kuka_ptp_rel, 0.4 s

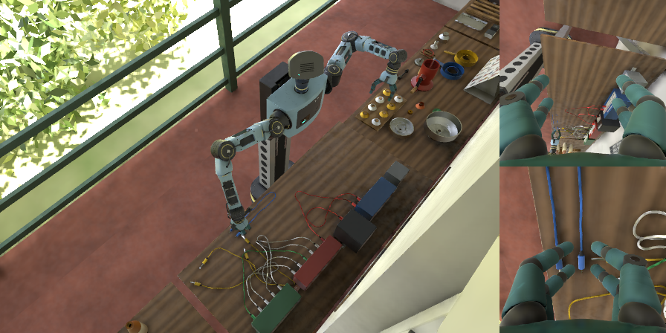R joints 45 111 -97 95 111 -42 -29, 191 -602 848, 0 5 -100, 100 3 0, 22, tips 19 -20 131, 19 19 131, -19 19 131, -19 -19 131. L joints 86 111 -67 121 116 -99 -155, 297 408 1136, 4 -26 -96, 98 17 -1, 88, tips 19 52 131, 19 -52 131, -19 -52 131, -19 52 131. Torso joints 759. Base. Camera 774 -1025 2594, -40 35 -85, 72 70 -5

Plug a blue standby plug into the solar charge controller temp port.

R: PTP_REL {A1 0.66, A2 -3.27, A3 -3.11, A4 -4.94, A5 3.38, A6 1.49, A7 -3.79}
R: GRIP(22.7)
L: GRIP(88.4)
